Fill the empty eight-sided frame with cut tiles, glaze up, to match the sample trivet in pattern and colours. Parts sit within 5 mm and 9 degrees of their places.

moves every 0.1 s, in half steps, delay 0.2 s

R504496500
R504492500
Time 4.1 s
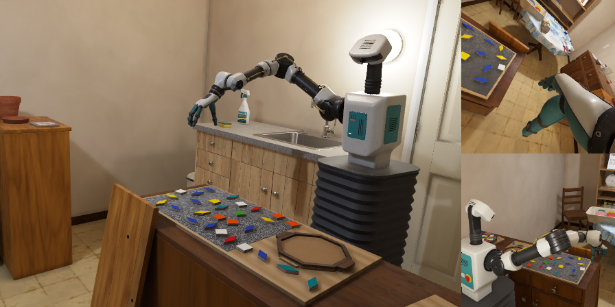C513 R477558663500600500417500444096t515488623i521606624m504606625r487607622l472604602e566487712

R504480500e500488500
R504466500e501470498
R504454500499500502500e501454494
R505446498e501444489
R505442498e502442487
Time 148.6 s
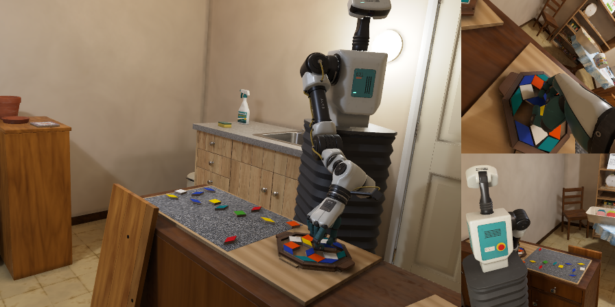C513 R574617489500600500424501434010t517529607i518563608m506545563r490542556l478542550e595562586

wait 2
R502500501499494502500
R501502498499492502500
R500506500500494500500
R502506501
hold
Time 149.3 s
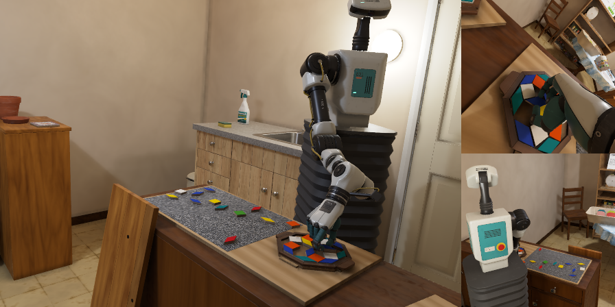C513 R574618489500600500427500432010t517529607i518563608m506545563r490542556l478542550e595562586

hold
hold
R501498503t500503499i501496498
Rt500499500i500499500
Rt500498500i500502500
R502496501t499496500i499505500
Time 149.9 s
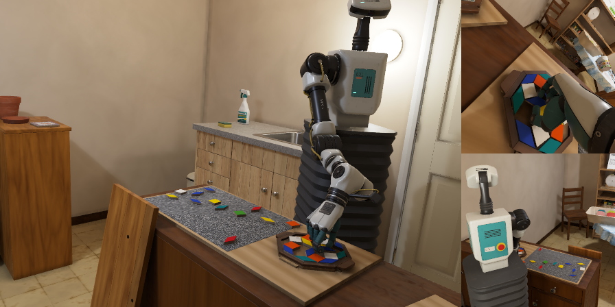C513 R574619489500600500427500432011t517529607i518564608m506545563r490542556l478542550e595562586

R502488501t499493499i499508499m500499503r500499502l500499501
R501476503t499496499i499506499m500499506r500497503l501498505
R498470508500498500500t500499500i500503500m500500506r500499506l500499504
R492470516500496500500m500500506r500499504l501498504
R476478539500490500500i500499500m500499505r500500503l501499504
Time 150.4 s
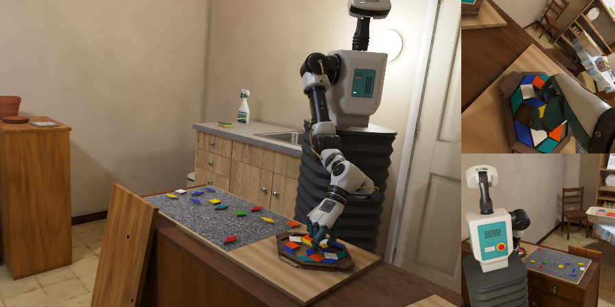C513 R574616489500600500427500431020t516523606i517571608m506544568r490540560l478540554e595562587

R460490567500484500500m500499504r500500502l501499504
R440496598500476500500r500500502
R427496616500472500500r500500502
R420496625500470500500r500500502l500500501
R422496624500468500500
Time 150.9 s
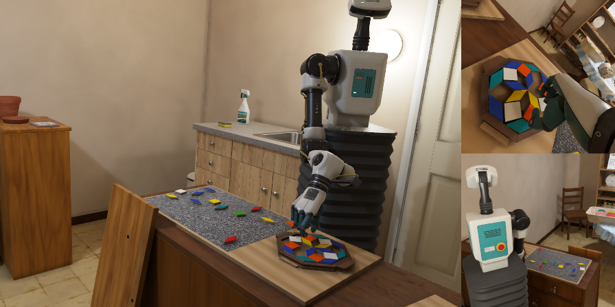C513 R561613509500600500440500420019t517523607i517571608m506543574r490540564l479539559e583571608

R430496615500470500500
R438498601500474500500r500500501
R451506581500480500500
R463514562502484501500
R476522539502490501500
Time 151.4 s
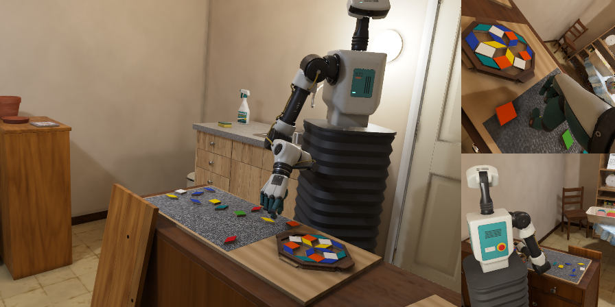C513 R543614537500600499461499408019t516523607i517571608m506543574r490540566l479539560e552565640

R488528521500494500500
R496524509
R499514502
hold
R501500498
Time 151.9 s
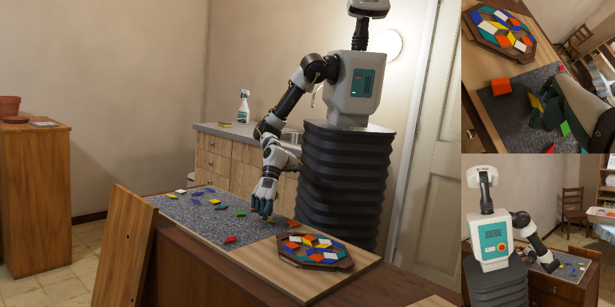C513 R540620543500600500466500406019t516523607i517571608m506543574r490540566l479539560e547561646

hold
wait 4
R502500496
hold
hold
hold
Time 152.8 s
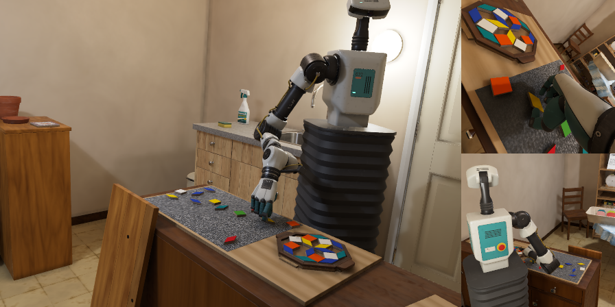C513 R540620543500600500466500406019t516523607i517571608m506543574r490540566l479539560e547561646

R504506497t501505500i501495500
R505512498
Ri501495500
R503500499i500495500
Rt500501500i500495500
Rt500498499i500499499
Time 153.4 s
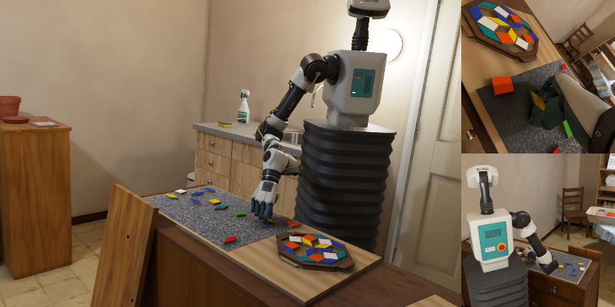C513 R540622543500600500466500406011t517528607i518565608m506543574r490540566l479539560e549562645

Rt500501498i501498498m500500499r500500498l500500499
Rt500504498i501496498m500500497r500500497l501500497
Rt500505498
R502496501t501506498i501494498m500500497r500500497l501501497
R503484499m500500497r500500497
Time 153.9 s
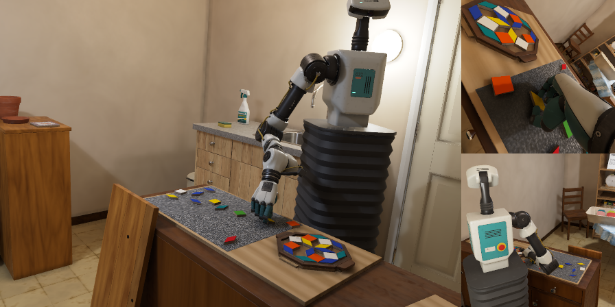C513 R540622543500600500466500406010t517529606i518564608m507543571r490540563l479539557e549562645

R502468496i501493497m500500497r500500497l500500498
R504454493t500505498m500500497r500500497l500500498
R510452485500504500500m500500497l500500498
R521466461500510500500m500500497r500501497l500501498
R534484436502516501500
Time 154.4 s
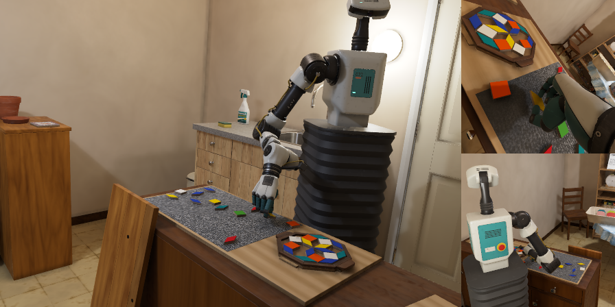C513 R540614541500600499465499406010t518529607i518564608m507543567r491540559l479540554e546561645

R546494411502522501500m500501498l500501498
R556496396500526500500m500501498r499501499
R561498387500528500500
R561498387500528500500
R561496387500528500500m500501499r500501499l500501499
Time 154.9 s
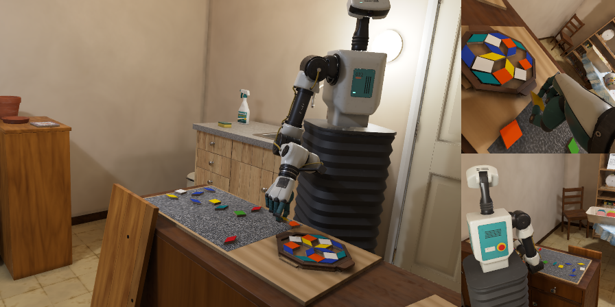C513 R552613519500600500447500415010t518529607i518564608m507544563r490541557l479541551e571572620

R559496391499528502500
R553496403499526502500
R545498418499522502500
R533502438499516502500
R524506456498512499500
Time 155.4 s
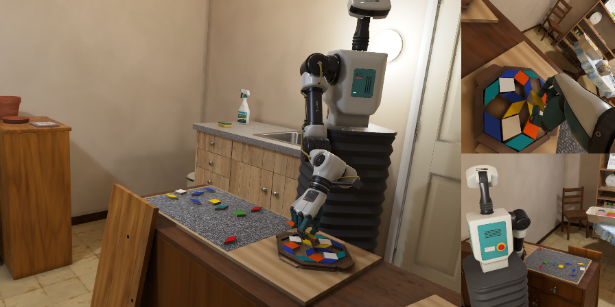C513 R566613492500600501429500430011t518529607i518564608m507545563r490542556l478542550e589564590

R515512474498508499500
R510514489
R505512498
R503506499
hold
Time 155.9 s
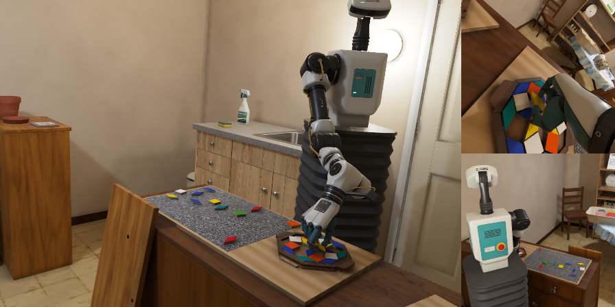C513 R569616485500600500425500434011t518529607i518564608m507545562r490542556l478542550e592559581

hold
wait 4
R501496503
R500496504
hold
hold
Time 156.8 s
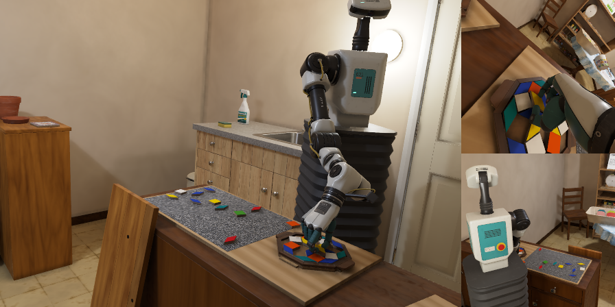C513 R569617485500600500425500434011t518529607i518564608m507545562r490542556l478542550e592559581

hold
R501498503
R501500503500498500500
R500502504
R501500503
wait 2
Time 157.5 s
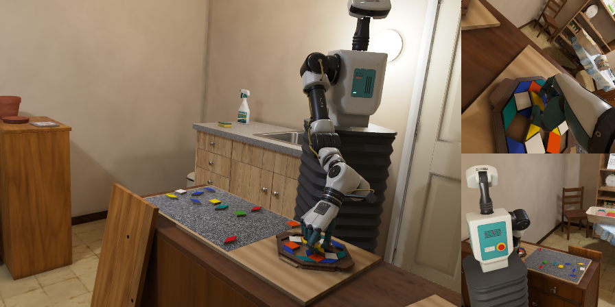C513 R569618485500600500425500433011t518529607i518564608m507545562r490542556l478542550e592560582

Rt498505497r500501500
hold
hold
R501498503t500502499i500496499
Rt501500500i500499500r500499500
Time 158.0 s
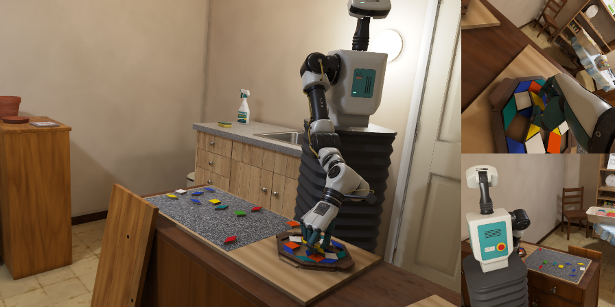C513 R569618485500600500425500433010t517529607i518564608m507545562r490543556l478542550e592559582

R501500503t501497500i500502499
R502496501t500495500i500504499
R502486501t499493501i499507499m500499503r500499502l500499501
R501476503t499496500i499505500m500499506r500499506l500499503
R497474510500502500500l501498506
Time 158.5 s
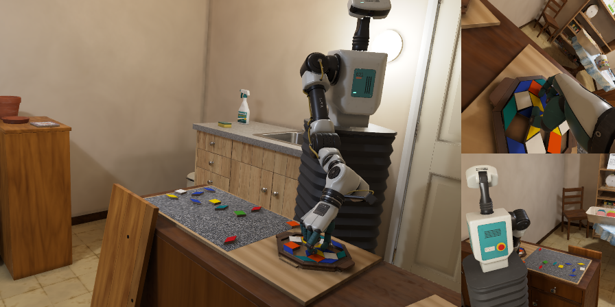C513 R569617485500600500425500433018t517524607i517568607m507545563r490542556l478542551e592559582

R488476519500506500500t500501499m500500506l500499504
R470484539500516500500m500500505r500500502
R451492563500528500500m500499505r500500502l500500502
R430496588500538500500
R418496602499544502500r500500502
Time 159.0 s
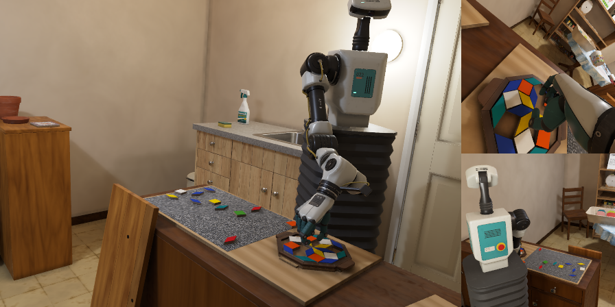C513 R563613493500600500418500442019t517523606i517571607m507544573r490541563l478540556e589563588

R412496610502546501500r500500502l500500502
R412496610502548501500
R410496609502548501500r500499501
R409498611502548501500l501499501
R410498609502548501500
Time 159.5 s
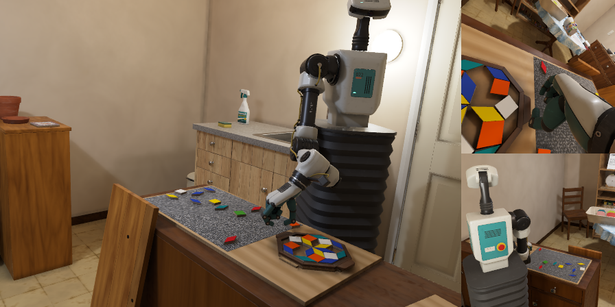C513 R540613520500600500402500480019t517523606i517571607m507543574r490541565l478540559e575570606

R410496609502548501500
R410496609500548500500
R413496607500548500500
R419496600502544501500
R427498589502540501500
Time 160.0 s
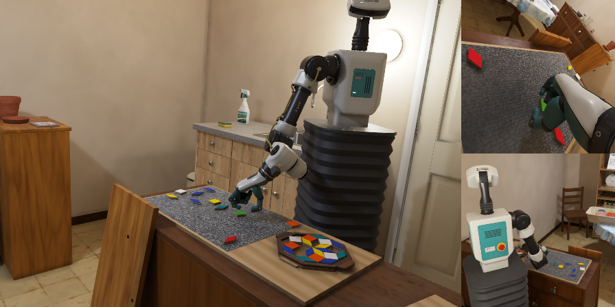C513 R517613549500600499403500522019t517523606i517571607m507543574r490540566l479539560e551566624

R439506573503532499500
R454514556503524499500
R471522535502516501500
R484526519500510500500
R494522508
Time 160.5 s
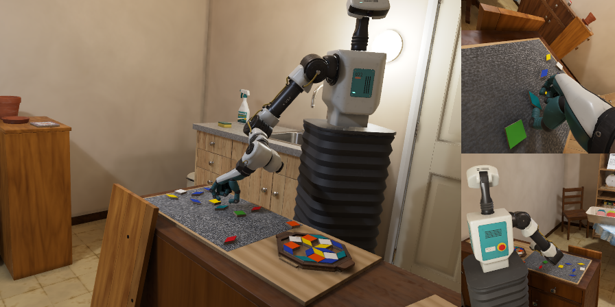C513 R502616566500600500412500547019t517523606i517571607m507543574r490540566l479539560e535555634

R500512504
R502504501
hold
hold
hold
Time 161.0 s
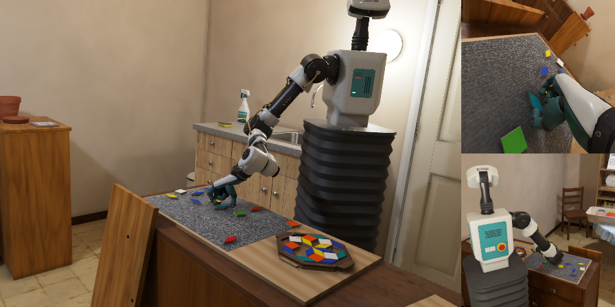C513 R501620568500600500413500549019t517523606i517571607m507543574r490540566l479539560e535556634

hold
hold
R504498497
R503498495
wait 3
R504506502t501505500i501495500
R504514502
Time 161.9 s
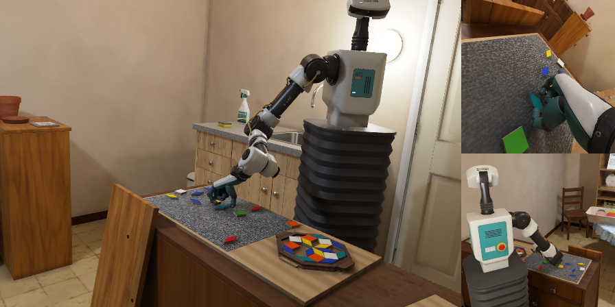C513 R501620567500600500413500549019t517523606i517571607m507543574r490540566l479539560e536556634

Ri500495500
Rt500502500i500496500
Ri500496500
Rt499498500i500499500
Rt500500499i501498499m500500499r500501499l500500499
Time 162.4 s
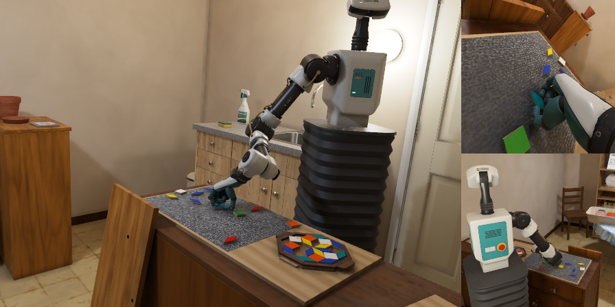C513 R501622567500600500413500549011t517528607i518564608m507543574r490540566l479539560e537557634

Rt501504498i501496498m500500497r500500497l500500497
Rl501500497
R503494499t501506498i501494498m500500497r500500497
R503482499t500506498m500500497r500500497l501501497
R503468499i501493498m500500497
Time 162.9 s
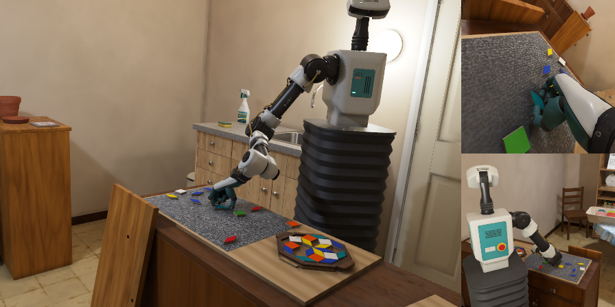C513 R502622567500600500413500549010t518529606i518564607m507543571r491540563l479539557e537557634

R506454492m500500497r499500497l500500498
R515450483502498501500m500500497r499500497l500500498
R532464458502492501500
R552484432500488500500m500500497r500501498l500501498
R571494406500482500500
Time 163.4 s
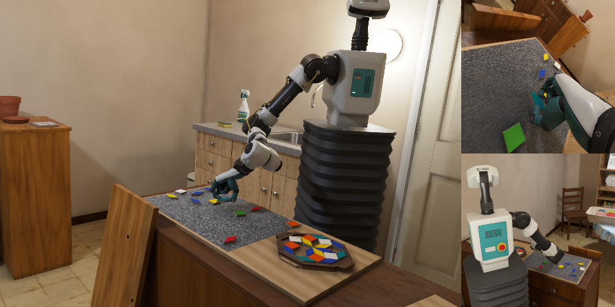C513 R504613563500600500411500546009t518529606i518564608m507543566r490540558l479540553e536556632

R585498388500478500500
R589498379500476500500m500501499r500501499l500501499
R592498378499476502500
R590498382499476502500
R589498384500478500500m500501499r500502499
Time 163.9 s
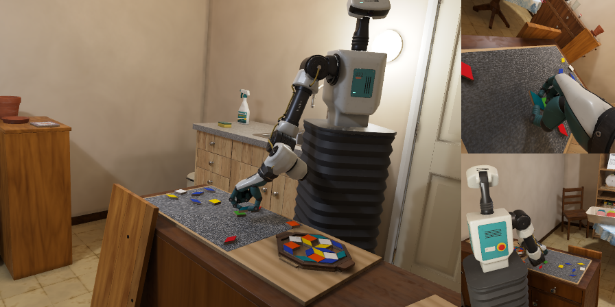C513 R525612535500600500404500529010t518529606i518564608m507544563r490541557l478541551e563568607

R580498393500480500500
R573498402497480501500
R561502423497482501500
R547508441498488499500
R529514463498492499500
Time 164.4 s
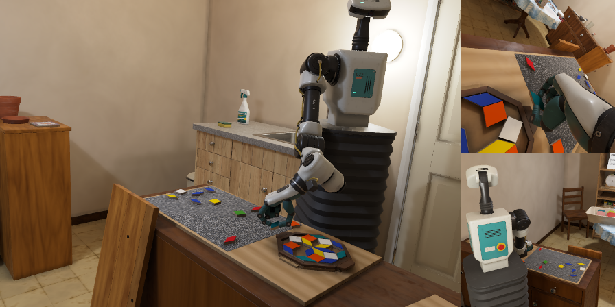C513 R545613508500600501401499511010t518529606i518564608m507545562r490543556l478541551e582562585

R517514479
R508512493
R503506499
hold
hold
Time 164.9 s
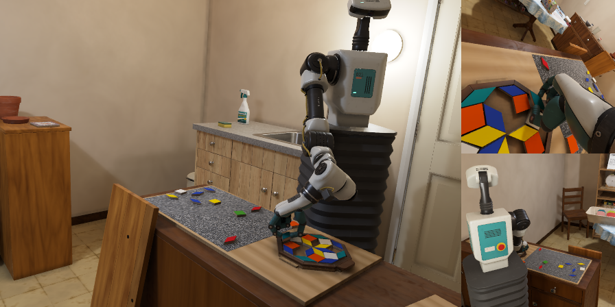C513 R549617502500600500400500507010t518529606i518564608m507545562r490543556l478541551e585558580

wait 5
R502496505
hold
hold
hold
R500498504500498500500
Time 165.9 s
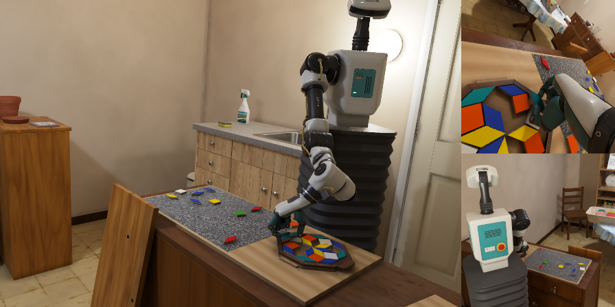C513 R549617502500600500400500507010t518529606i518564608m507545562r490543556l478541551e585559580

R502502505500496500500
R502502505
R503500504
R501498503t500505498i501492496
hold
hold
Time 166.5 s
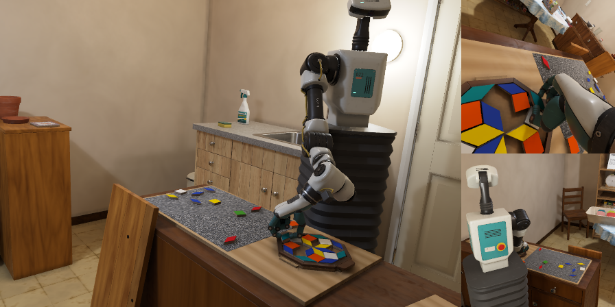C513 R549618503500600500400500505010t518529606i518564608m507545562r490543556l478541551e585559581

hold
R502498501t500502499i501496498
Rt500500499i500499500
R502498501t500498500i500502500
R502496501t499495502i499504500
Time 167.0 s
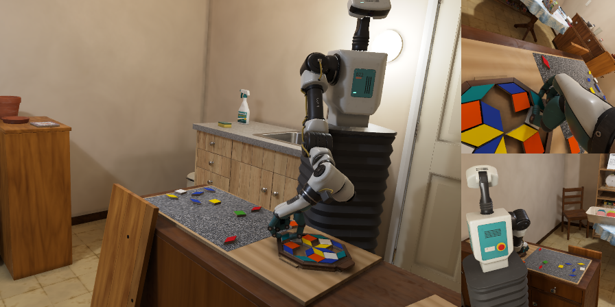C513 R549618503500600500400500505011t518529607i518564608m507545562r490543556l478541551e585559581

R502488501t499493501i499507499m500499503r500499502l500499501
R501478503t499495499m500499506r500497503l501497503
R501472503t500499499r500498506l500498505
R501470503t500501499m500500506r500499504
R501472503m500500506l500500502
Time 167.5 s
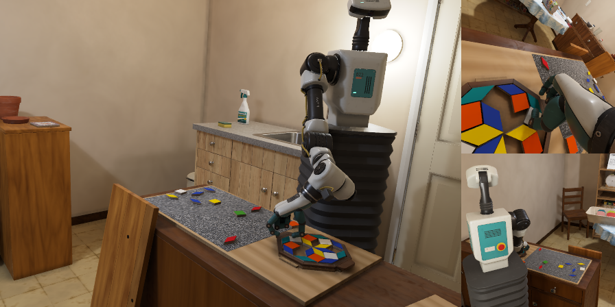C513 R549615503500600500400500505021t517522607i517571608m507544568r490540559l479539554e585560582

R503476504i500499500r500500502l501500502
R504482502
Rm500500501r500500502
Rr500500502l500500502
hold
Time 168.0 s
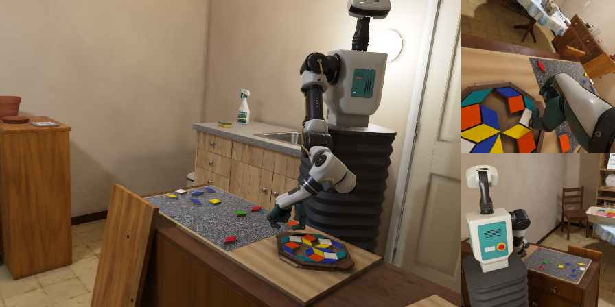C513 R549611503500600500400500505019t517523606i517570608m507544574r490540564l479539558e585560582

Rr500500502
Rl500500501 B500500495
B500501481
B499503464
R501496503 B499504450
B499504444
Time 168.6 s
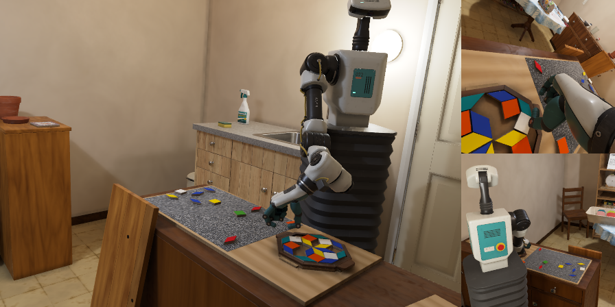C513 R542611508500600500401500511019t517523606i517570608m507544574r490540566l479539560e582560585

B500503445
B500503456
B500502473
hold
hold
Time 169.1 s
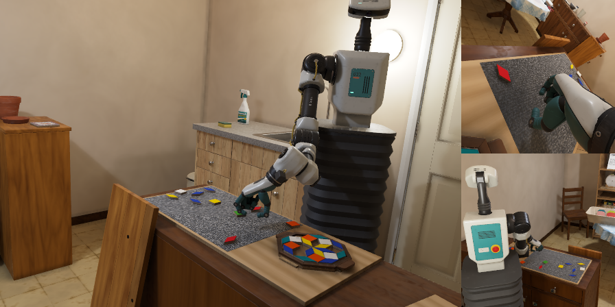C513 R523611526500600500404500528019t517523606i517570608m507544574r490540566l479539560e576560594

hold
hold
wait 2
R501496503
R493496510500496500500
R479498521500492500500
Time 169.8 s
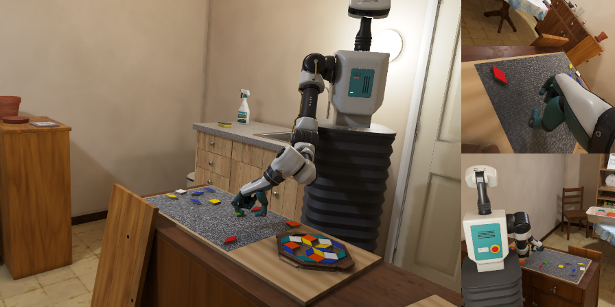C513 R523611526500600500404500528019t517523606i517570608m507544574r490540566l479539560e576560594

R454500542500482500500
R430498564500474500500
R413498582500466500500
R402500590499462502500
R395500595499460502500
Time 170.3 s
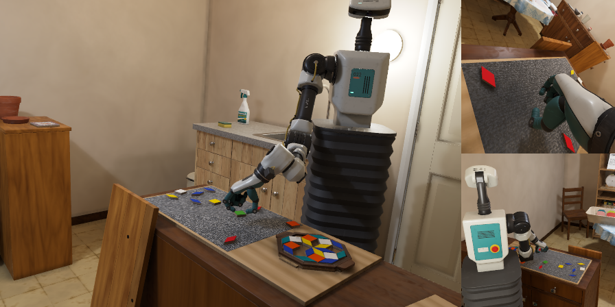C513 R512611536500600501401500514019t517523606i517570608m507544574r490540566l479539560e566565610

R395500595500458500500
R396498593500458500500
R396498593500458500500
R396498593498460499500
R399500591498462499500
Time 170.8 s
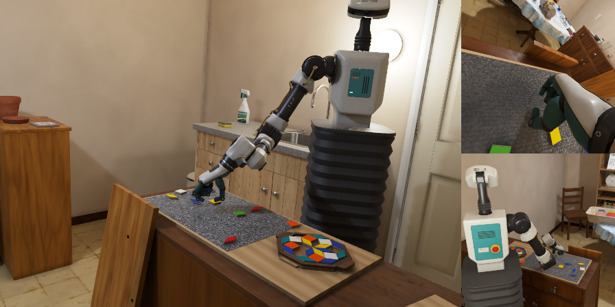C513 R484612560500600501403500477019t517523606i517570608m507544574r490540566l479539560e538557644

R407498583500464500500
R415498576499466502500
R432504560497474501500
R446514547499480502500
R464524531500486500500
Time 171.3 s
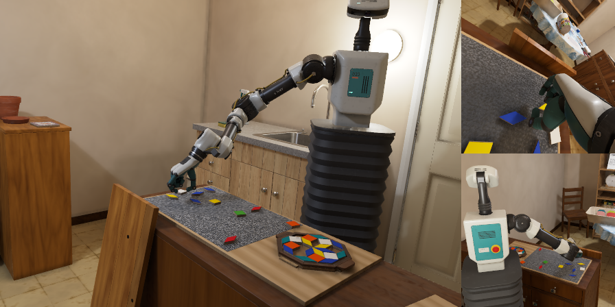C513 R460613582500600500416500446019t517523606i517570608m507544574r490540566l479539560e519532660

R482528518500492500500
R495522506
R502512501
hold
hold
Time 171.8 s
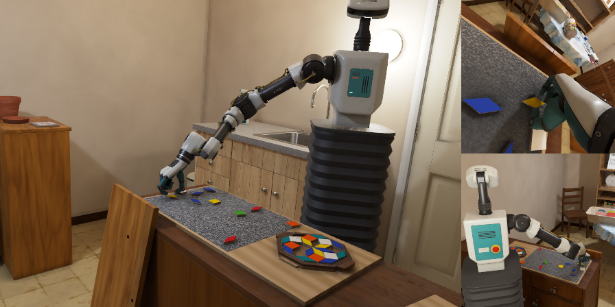C513 R452620588500600500421500439019t517523606i517570608m507544574r490540566l479539560e521536658

R503498499
hold
hold
hold
hold
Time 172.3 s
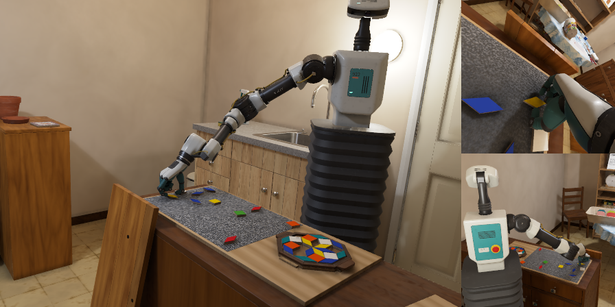C513 R452620588500600500420500439019t517523606i517570608m507544574r490540566l479539560e522537657

hold
hold
R504494500
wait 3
R504506497t500505500i500495500
R504514497
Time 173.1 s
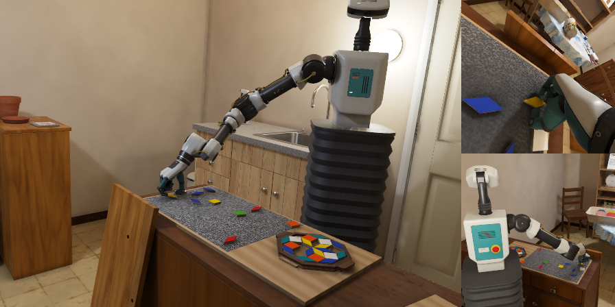C513 R453620588500600500420500439019t517523606i517570608m507544574r490540566l479539560e522537657

Ri500495500
Ri500495500
Rt500501500i500495500
Rt500498500i500499500
R504496500t500501499i500498499m500500499r500500499l500501499
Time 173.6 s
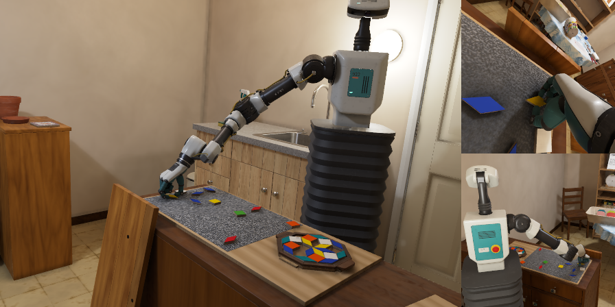C513 R453622588500600500420500439011t517528607i518564608m507544574r490540566l479539560e523539656

Rt501504498i501496497m500500497r500500497l501500497
Rt501505498l501501497
R503494499t500506498i501494498m500500497r500500497
R503480499i501493498m500500497r500500497l501500498
R503466499m500500497l500500498
R507452495t500505498i501493497m500500497r499500497l500500498
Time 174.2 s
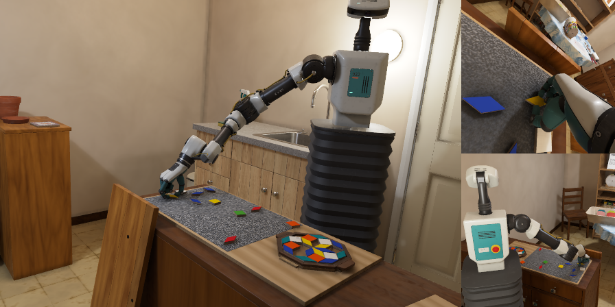C513 R453622588500600500420500439010t518529606i518564608m507544570r491540562l479540556e522538657

R518448487500496500500
R538462468500492500500m500500497r500501497l500501498
R562482448500486500500
R583492427500482500500m500500497r500501498l500501498
R596494416500480500500
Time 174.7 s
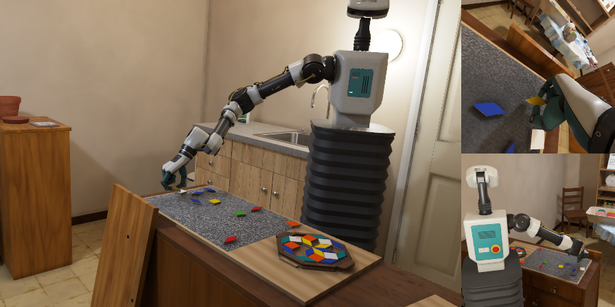C513 R458613583500600500423500436010t518529607i518564608m507544566r490541558l479540553e518531660

R601496409500478500500
R602498408501476498500m500501499r500501499l500501499
R602498408501476498500
R603496406500476500500
R602496408500476500500
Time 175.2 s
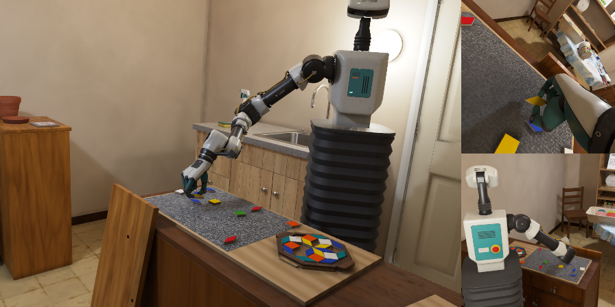C513 R482612561500600500437500423010t518529607i518564608m507545563r490542557l478542551e530549651

R602496408500478500500
R602498408500478500500
R601498409500478500500
R604498409500476500500
R601496409500476500500
